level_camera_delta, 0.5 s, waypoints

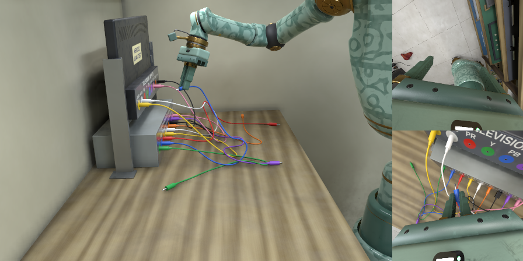R -49 237 1212, -33 92 -22, -55 0 84, 11. L 505 345 509, 0 100 0, -77 0 64, 110. Base. Camera 1230, -1 31 95, 100 5 0

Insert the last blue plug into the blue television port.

R439521564501570501489 L500500500 B500500500
